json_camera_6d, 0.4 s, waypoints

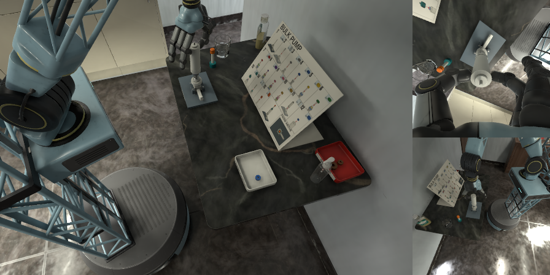R -44 -342 929, 3 56 83, -71 60 -38, 36, tips 0 -31 157, 30 94 176, 0 28 159, -30 95 176. Camera 1551, -4 -55 -83
{"arm": {"position": [-0.044, -0.342, 0.929], "rotation": [0.705, 0.578, -0.410, -0.708, 0.596, -0.379], "gripper": 0.036, "thumb": [0.000, -0.031, 0.157], "index": [0.030, 0.094, 0.176], "middle": [0.000, 0.028, 0.159], "ring": [-0.030, 0.095, 0.176]}}

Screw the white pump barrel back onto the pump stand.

{"arm": {"position": [-0.043, -0.342, 0.928], "rotation": [0.891, 0.360, -0.277, -0.453, 0.749, -0.484], "gripper": 0.020, "thumb": [0.000, -0.025, 0.155], "index": [0.030, 0.095, 0.176], "middle": [0.000, 0.020, 0.157], "ring": [-0.030, 0.094, 0.176]}}
